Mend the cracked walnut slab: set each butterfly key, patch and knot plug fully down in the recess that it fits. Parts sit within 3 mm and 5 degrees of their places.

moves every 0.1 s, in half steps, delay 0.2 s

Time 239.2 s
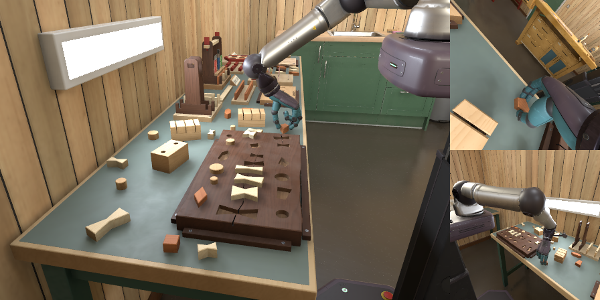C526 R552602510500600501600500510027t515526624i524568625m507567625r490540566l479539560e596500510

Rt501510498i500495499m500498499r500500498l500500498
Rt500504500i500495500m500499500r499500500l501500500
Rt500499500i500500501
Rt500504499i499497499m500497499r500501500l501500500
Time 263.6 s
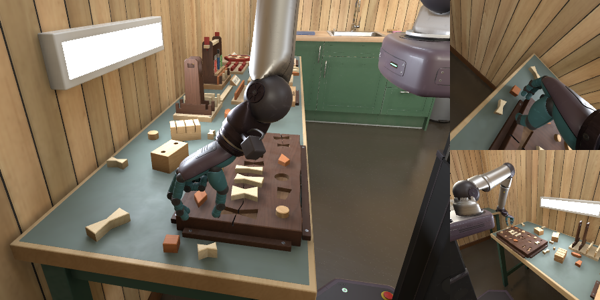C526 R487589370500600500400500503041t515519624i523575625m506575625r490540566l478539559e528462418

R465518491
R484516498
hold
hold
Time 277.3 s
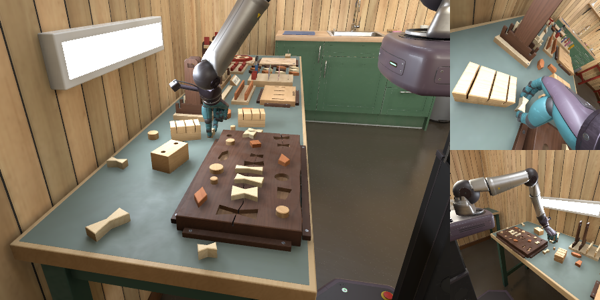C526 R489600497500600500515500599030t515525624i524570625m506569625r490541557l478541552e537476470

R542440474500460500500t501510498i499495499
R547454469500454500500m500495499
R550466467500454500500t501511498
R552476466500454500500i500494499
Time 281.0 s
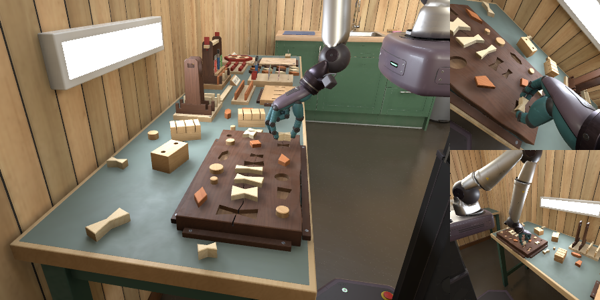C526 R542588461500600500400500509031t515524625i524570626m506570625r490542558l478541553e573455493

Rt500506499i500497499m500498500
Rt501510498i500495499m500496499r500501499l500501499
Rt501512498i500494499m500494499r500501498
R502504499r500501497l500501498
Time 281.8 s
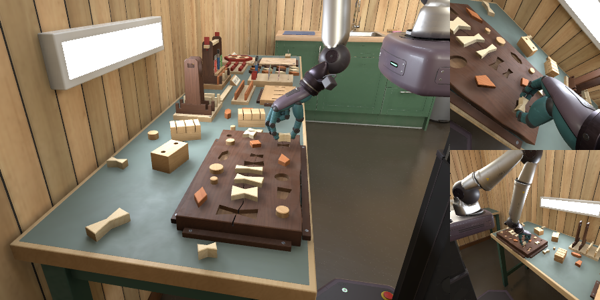C526 R542590461500600500400500509030t515525624i524569625m507569626r490542557l478541552e572455493

R500514500m500498499r500499501l501499501
R502510499t500507499m500497499r500499502l501499502
R502508499t500509499i500496500r500500501l501500501
R502506499t500510498i500495499m500496499r500501499l500501499
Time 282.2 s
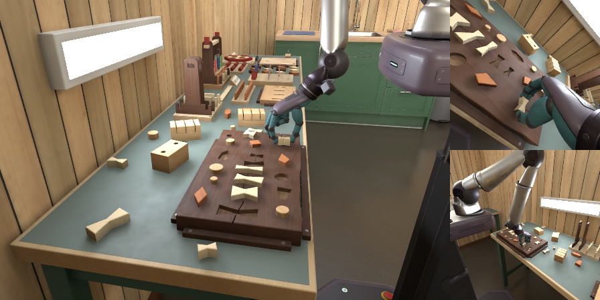C526 R542592461500600500400500509031t515524624i523570625m506569625r490542557l478541552e571459494

hold
Rt501508498i500496499m500497499
Rt501506498i500497499
R502500499t501506499r500500501l501499501
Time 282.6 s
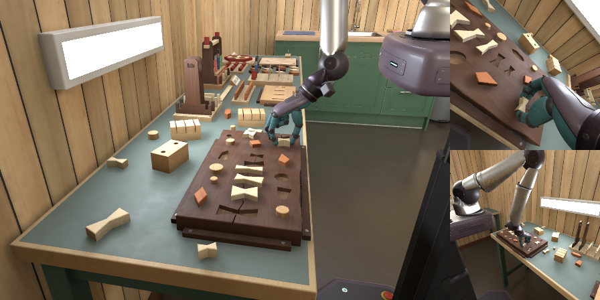C526 R542594461501600500400501510030t515524624i524569625m506569625r490543557l478542552e570460495

Rt501507499r500499501
Rt501511498i499495499m500495499
Rt501512497i499494499r500500499l500501499
Rr500501498
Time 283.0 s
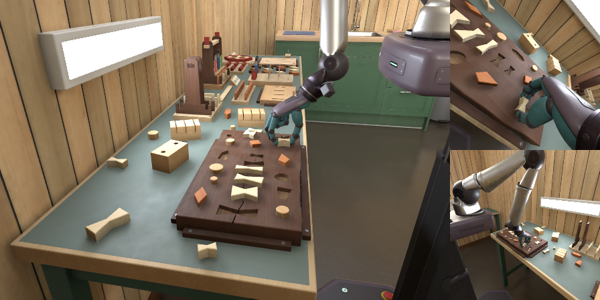C526 R542594461500600500400500509030t515524624i524570625m506569625r490542558l479541553e570461495

R502500499t501510498
R500502498t501509498l500500499
Ri500495499
R502502499t501507499i500496500m500496499
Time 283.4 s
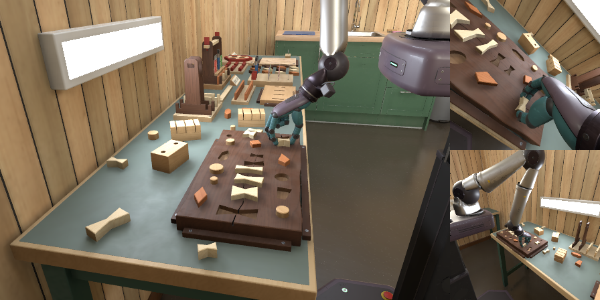C526 R542594461500600500400500509030t515525624i524570625m506570625r490543556l478542551e570461495

R502502499t500502500i500499500m500499500
Rt500499500i500501500m500501500l500500501
Rt500497500i500503500m500504500
Rt500496500i500505500m500506500
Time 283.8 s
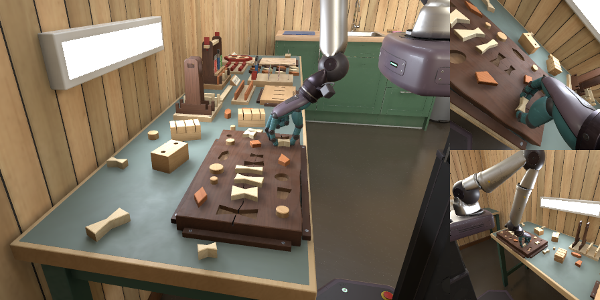C526 R542594461501600500400501509031t515524624i524570626m506570626r490543556l478542551e570461495

Rt500495500i500507500m500507500r500498504l501499503
Ri500506500r500499504
Ri500505500m500504500r500497505l501498505
Rt500498500i500504500m500504500r500499505l500500503
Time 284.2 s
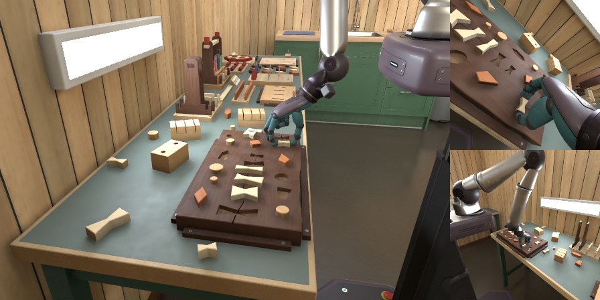C526 R542594461500600500400500509042t515519624i524576625m506576625r490542558l478541553e570461495

Rr500499505l500500503
R502494500r500501503l500500502
R497482505m500501500r500500502
R489468518t500505500i500495500m500495500l501499502
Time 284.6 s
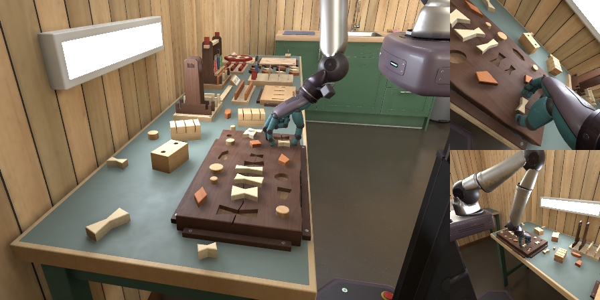C526 R542594461500600500400500509048t515517624i524580625m506580625r490540565l478540558e570461495

R470462544i500489500m500490500
R450462572i500493500m500494500
R432470594t500504500i500494500m500495500
R425476609500502500500t500502500i500499500m500499500
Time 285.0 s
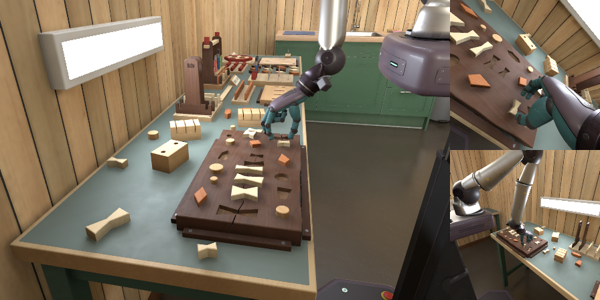C526 R540590465501600500400501510037t515521624i524573626m506573625r490540566l479539560e572456493

R421484614t501507499i499496499m500496499r500501498l500500498
R420488618t500502500i500498500m500499500r500501500l500500499
R419492615500502502500t500506498i500496499m500496499r500500499l500500499
R419496615t500498500i500501500m500500501r500500501l500500501
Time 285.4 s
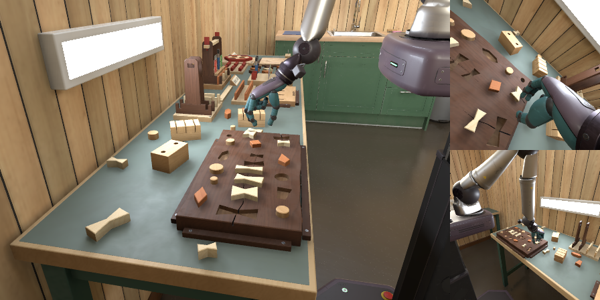C526 R527586482501600500401501510029t515526624i523569625m506570625r490540565l479539559e579451493

R422504610
R430512602502502500500r500500501
R447524577
R466532551
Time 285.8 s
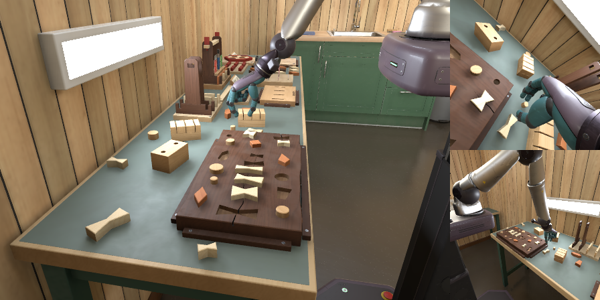C526 R513586501500600499401500510029t515525624i523569625m506569626r490541566l479539559e586458500

R484532523
R494524509
hold
hold
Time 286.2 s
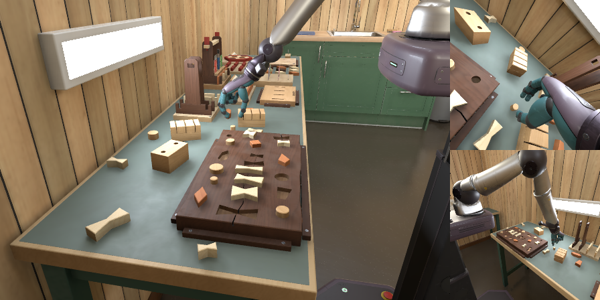C526 R508591510501600500401501511030t515525624i523569625m506569626r490540566l479539559e588468504

R500500498
hold
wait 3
R501496496
hold
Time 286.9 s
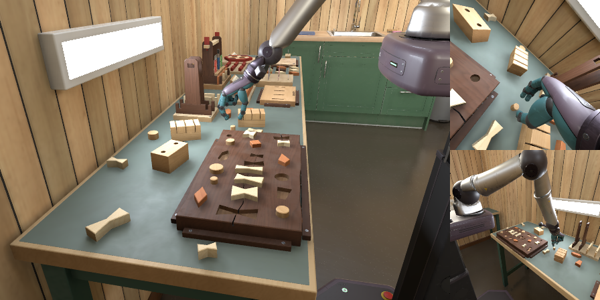C526 R507593510500600500401500511030t515524624i523569625m506569626r490540566l479539559e587470505

hold
hold
R500514498
R501528496m500499499
R501540496t500504500i500499500m500497499r500500499
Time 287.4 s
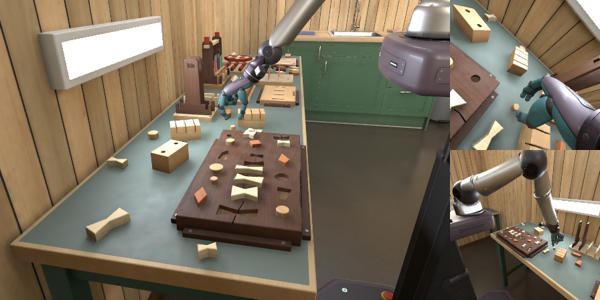C526 R507592510500600500401500511030t515524624i523569625m506569626r490540566l479539559e587469505

R503542497500500502500i500497501m500495500r499500500
R502536499i500496500r499500500
R504526499t500499500i501500500m500501500r500500501
Rt500504499i500498499m500498499r500500499
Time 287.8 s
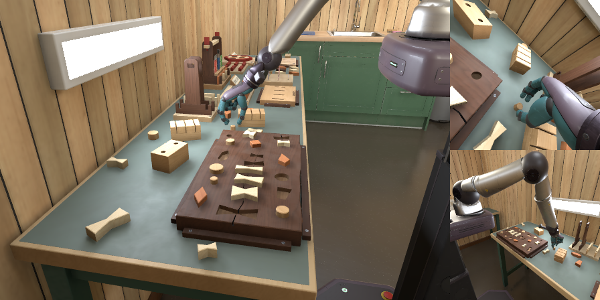C526 R507598509500600500401500511025t515527624i523568625m506566625r490540566l479539559e585474505

R501506496t500501500i500498500m500499500r501500500
R500500498t500502500m500497500
Rt500501501i500497501m500497501
Rt500503501i500496500m500495500
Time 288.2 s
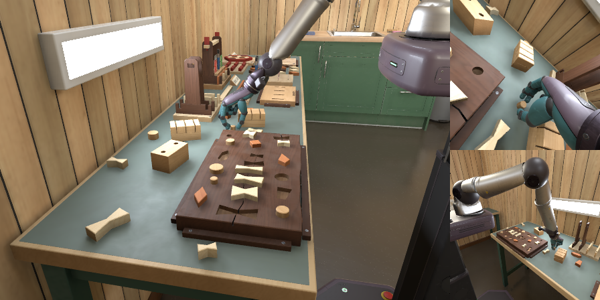C526 R507601510499600500401500511020t515530623i524565625m506564625r490540566l478539559e586477506

Ri500495500
Rt500501500i500498500m500499500
Rt500505498i500497499m500497499r499500499l500500499
Rt500507498r499500497l501500497
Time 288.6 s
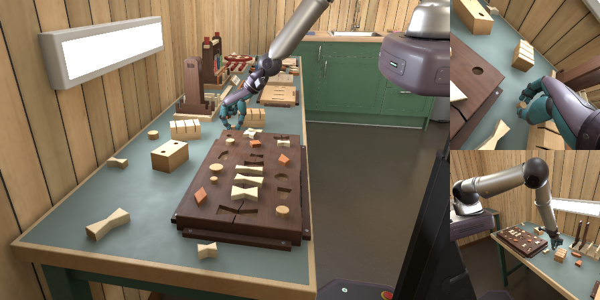C526 R507601510500600500401500511015t516531625i524561626m506560626r491540566l479539559e585477506

Rt500504498
Rt500505498m500496498r500500497l501500497
Rt500506498i499498499r500500497
Rt500507498m499495498l500500498
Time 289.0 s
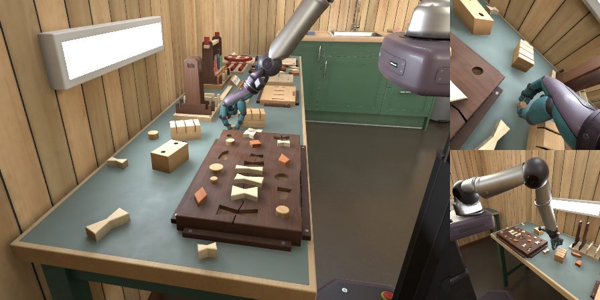C526 R507601510500600500401500511012t516533624i524559625m507560626r490540563l479539557e585477506

Ri499497499r500500497l500501498
Rl500501498
Rt500508498r500501497l500501498
R500488498l500501498
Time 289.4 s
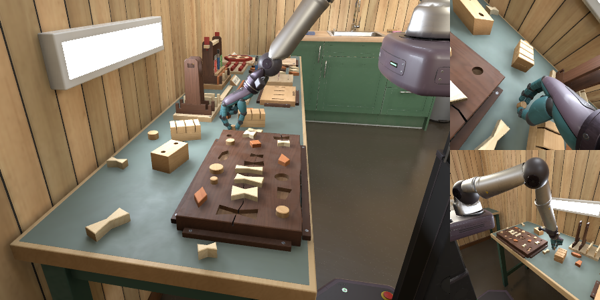C526 R507601510500600500401500511011t516533623i523559625m506560625r490540560l479540554e585477506

R501470496r500501498l500501498
R502446486m500495498r500501498
R500424469l500501499
R495420441
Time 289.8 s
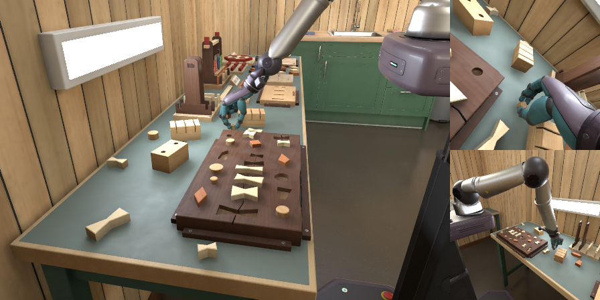C526 R507600510499600500401500511011t516533624i523559625m506560625r490541557l478541552e586476506

R489432406t499508498r500502499
R485456381
R484476370502500500500e392432412
R489492382t500509497i500496499m500494497e403456419
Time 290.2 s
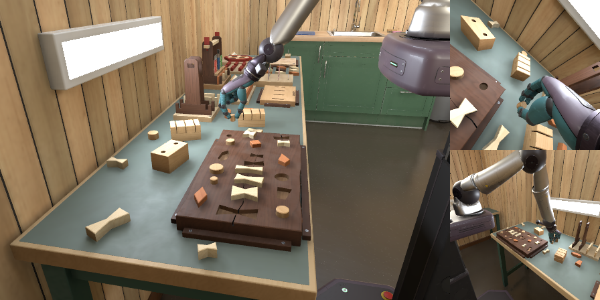C526 R506588502499600500401499511011t516533624i523559625m506560625r490542556l478542551e581462500

R493502407t500510497
R497510439m500493497
R498514468
R499512487
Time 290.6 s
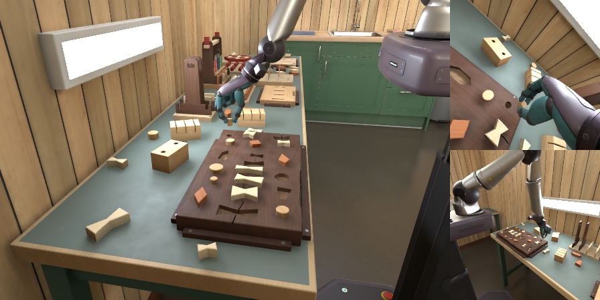C526 R504586483499600501401499511010t515533624i524558625m506559625r490543555l478542551e565453487

R501508496
hold
hold
hold
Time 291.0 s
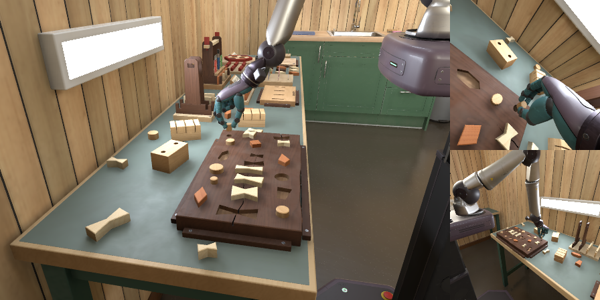C526 R503588479499600501401499511010t515533624i524558625m506559625r490543555l478542551e561454484

hold
hold
hold
R502498500
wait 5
R504508499
R504516499500500502500
R504520499
R502518500
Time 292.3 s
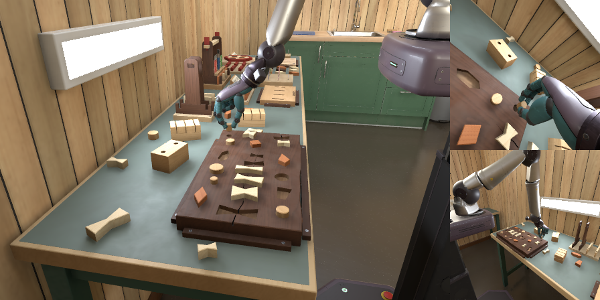C526 R503588479499600501401499511010t515533624i524558625m506559625r490543555l478542551e561454485

R502516500
R502512499
R502510499
R502506499
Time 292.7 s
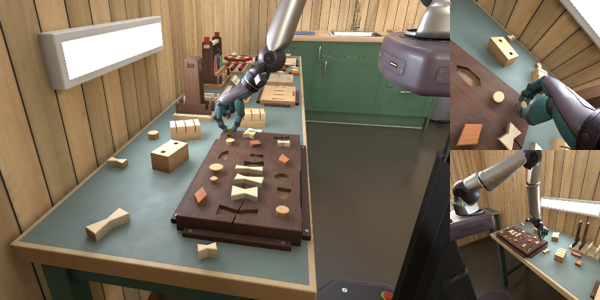C526 R504592479498600500401498511010t515533624i524558625m506559625r490543555l478542551e560457486

R502504499
R502502499
hold
hold
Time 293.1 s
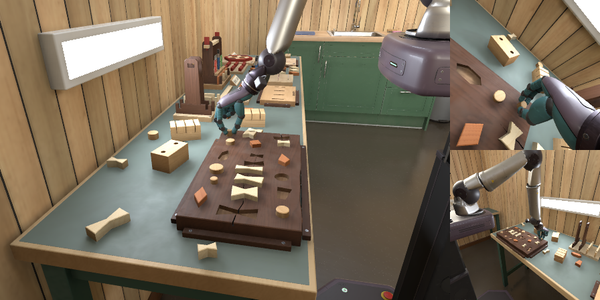C526 R504593479498600500401498511010t515533624i524558625m506559625r490543555l478542551e560459487

hold
R500502500
hold
R502504499
R502502499t500507498m500494498
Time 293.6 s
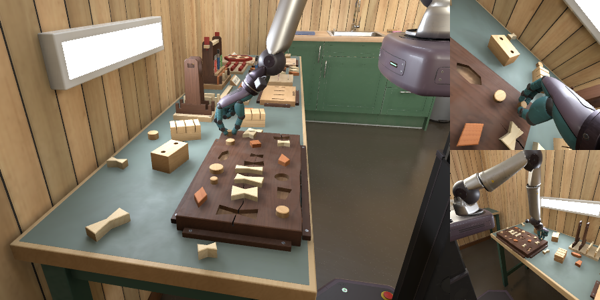C526 R504594479498600500401498511010t515533624i524558625m506559625r490543555l478542551e560459487

Rt500502499i500499499m500498499
Rt500499500i500501500m500501500
Rt500497500i500504500m500503500
Rt500496500i500505500m500505500
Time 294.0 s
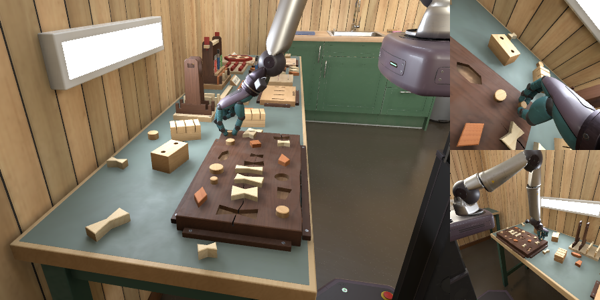C526 R504594479498600500401498511012t515532624i524558624m506560625r490543555l478542551e559459487

Ri500504500
Ri500504501m500504500r500499502l500499501
Ri500503501r500498506l501498505
Rt500498501i500504501m500503500r500498504l500499504
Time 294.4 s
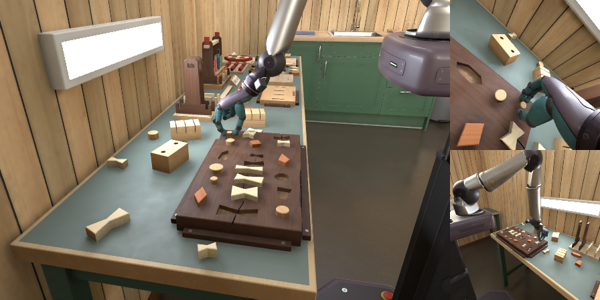C526 R504594479498600500401498511020t515528624i524563624m506565625r490543556l478542551e559459487

R502498499i500503500r500497504l501498504
R504496501r500498504l501498503
R504484507502500500500t500499500l501499503
R503470519504500499500t500496500i500504500m500503500
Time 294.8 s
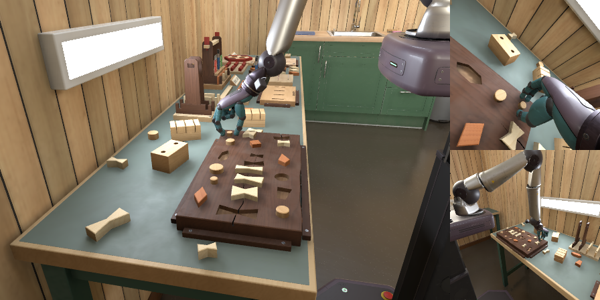C526 R504594479498600500401498511026t515526625i524567625m506568625r490540561l478539556e559459487

R502462550506500500500r500500502l500500502
R502464581509498498500
R500470612513498499500r500501501l500500501
R501478626513496497500r500501501
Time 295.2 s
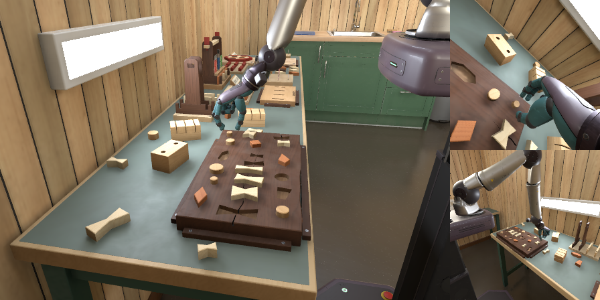C526 R504590483499600503401498511033t515523625i524571625m506571625r490539565l479539559e561456486

R501484632515496498500
R502488635513496497500
R502492635513498499500
R500494636513498499500
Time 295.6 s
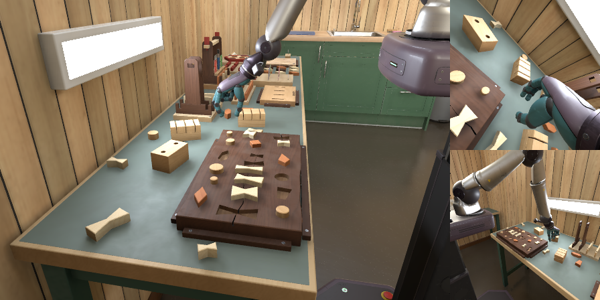C526 R504586504500599510400499509034t515523625i524571625m506571625r490540566l479539560e571456493

R500498636515498500500
R500500634515498500500
R502506629513498499500
R503514618511498499500
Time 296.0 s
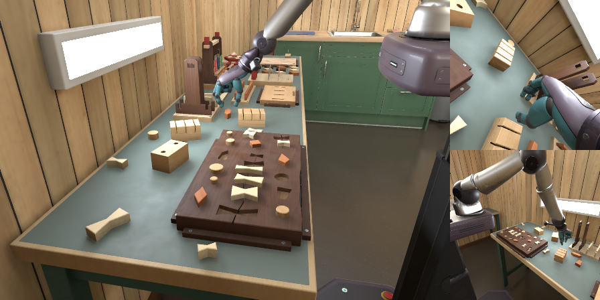C526 R503586527501599517400499507034t515523625i524571625m506571625r490540566l479539560e583465502

R502526589509498498500
R502534556
R502532525
R502522509504500501500
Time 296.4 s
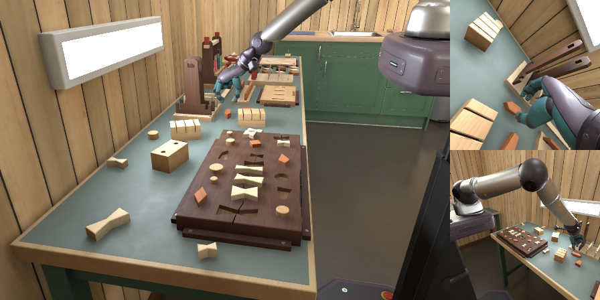C526 R504589545502597523400500506034t515523625i524571625m506571625r490540566l479539560e593479508

R502512500
hold
R500500498
hold
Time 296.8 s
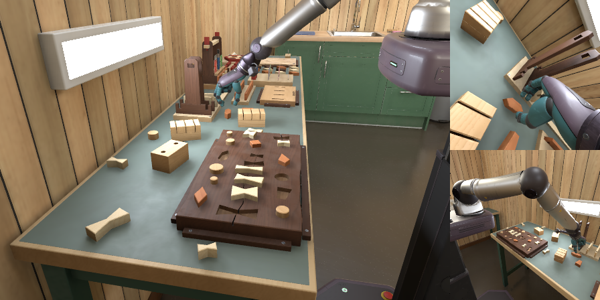C526 R504593548502597524400500506034t515523625i524571625m506571625r490540566l479539560e593485509

hold
hold
hold
R501496496
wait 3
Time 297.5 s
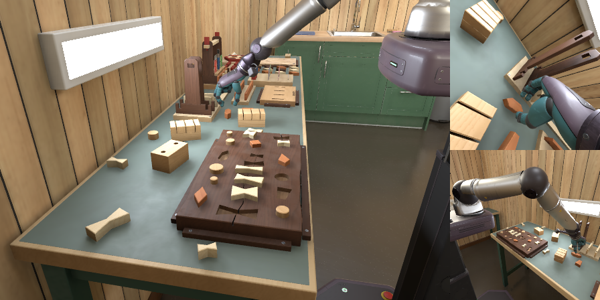C526 R504593548501597524400500506034t515523625i524571625m506571625r490540566l479539560e592485509

R501514496
R501528496
R501540496
R500540498t500501500
R500536498t500506499i499498500m500498499r500500499
